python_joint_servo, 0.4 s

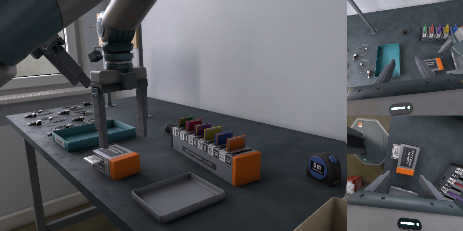R joints 130 30 -126 125 -66 62 -9, 475 -143 102, 0 0 -100, 100 -6 0, 104. L joints 128 26 -98 139 -98 81 -72, 490 60 224, 61 -8 -79, -12 -99 0, 71. Torso joints 561. Camera 30 -720 329, 71 66 -24, 67 -74 -3
right.servo_j([2.276, 0.522, -2.202, 2.175, -1.159, 1.080, -0.158])
right.gripper.move(0.104)
left.servo_j([2.240, 0.459, -1.716, 2.429, -1.709, 1.405, -1.256])
left.gripper.move(0.071)
torso.move(0.561)

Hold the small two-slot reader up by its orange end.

right.servo_j([2.251, 0.513, -2.219, 2.185, -1.196, 1.052, -0.072])
left.servo_j([2.239, 0.459, -1.716, 2.430, -1.710, 1.405, -1.255])
